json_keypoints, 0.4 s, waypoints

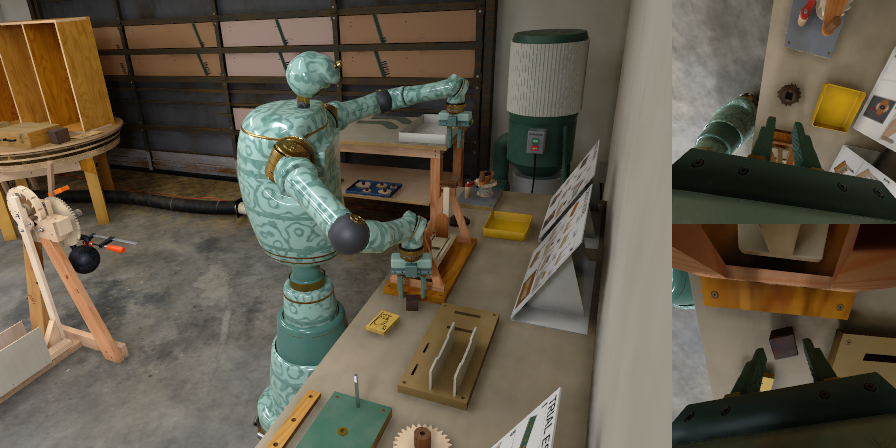R 369 -225 50, 0 0 -100, 100 4 0, 51. L 499 410 306, 0 0 -100, 96 -28 0, 24. Base. Camera 437 -1552 872, -19 89 -41, 98 17 -7
{"right": {"points": [368.5, -225.3, 170.2, 333.4, -227.0, 50.1, 404.3, -223.9, 50.3]}, "left": {"points": [499.2, 409.3, 425.6, 520.5, 403.5, 305.7, 478.5, 415.9, 305.6]}, "base": [0.0, 0.0, 0.000]}

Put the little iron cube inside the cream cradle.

{"right": {"points": [368.7, -225.1, 146.3, 353.4, -225.9, 26.3, 384.4, -224.6, 26.4]}, "left": {"points": [499.2, 409.3, 425.7, 520.6, 403.4, 305.7, 478.6, 415.9, 305.6]}, "base": [0.0, 0.1, 0.000]}
